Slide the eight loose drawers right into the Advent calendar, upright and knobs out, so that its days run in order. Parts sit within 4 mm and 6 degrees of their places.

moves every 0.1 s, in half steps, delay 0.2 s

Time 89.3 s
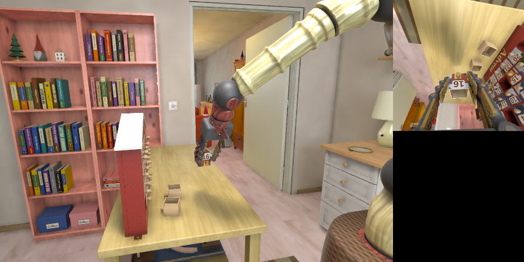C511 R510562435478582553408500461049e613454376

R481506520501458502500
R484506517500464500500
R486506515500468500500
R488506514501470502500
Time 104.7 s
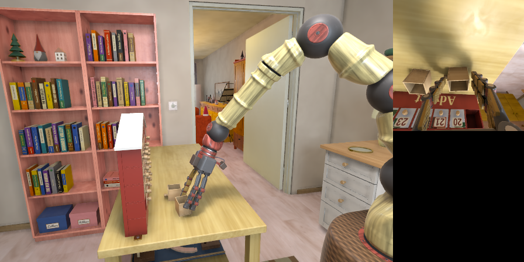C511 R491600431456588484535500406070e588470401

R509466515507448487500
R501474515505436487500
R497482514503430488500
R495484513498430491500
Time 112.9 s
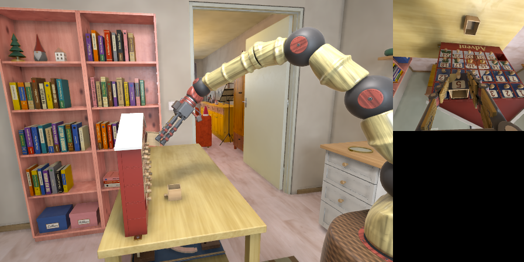C511 R464549467436573477532499405049e585474416

R478490490503514488500
R478490490503512488500
R479490493502510492500
R481492493503508497500
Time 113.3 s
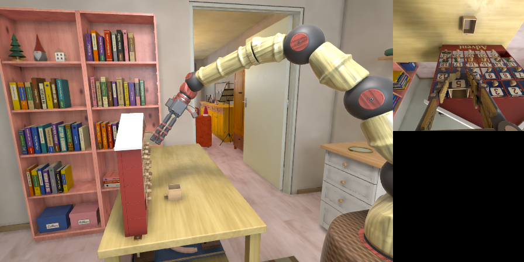C511 R460548465441580485523499403049e583473412

R489494495
hold
R502498500500502502500
hold
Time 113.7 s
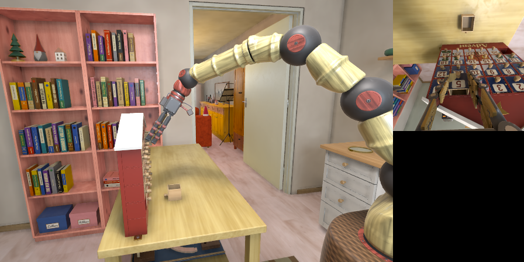C511 R457547464444582489519500402049e580474411

hold
R504498501500500502521
hold
hold
R502498499500502500500
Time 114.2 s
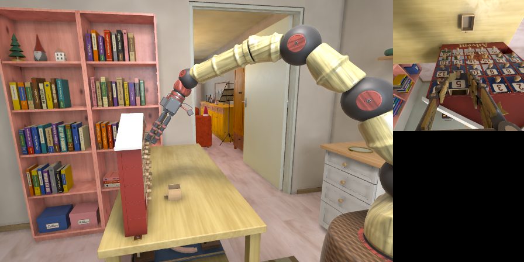C511 R457547464443582489519499402049e580473411

R502498499
hold
hold
hold
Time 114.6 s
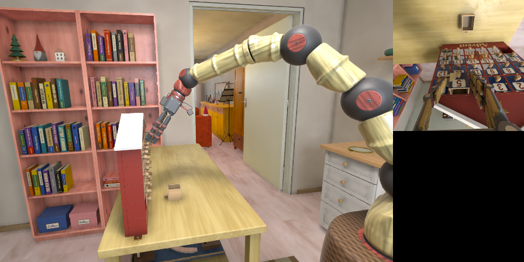C511 R457547464443582489518499402069e580473411

R504500499
R515500499
R524500502
R539500508
R548498516
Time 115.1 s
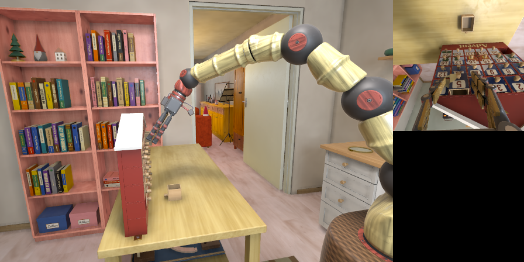C511 R458547464444582489518499402070e581473411

R529494532
R502488544
R472496530500500500500
R457498508
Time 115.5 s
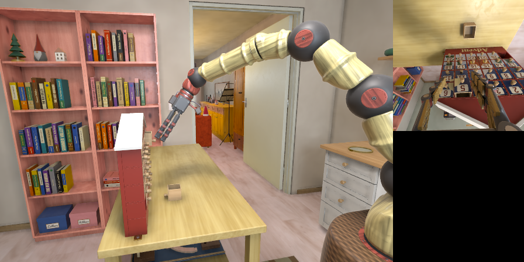C511 R465545469443581489518500402070e585471411

R459498492
R469496490
R481496493
R488498497
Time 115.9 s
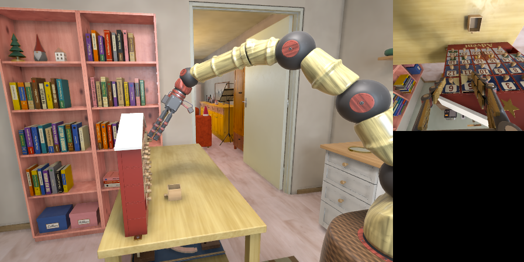C511 R456545472444582489518499402070e579476415

hold
hold
R511500498
R527502500500504502500
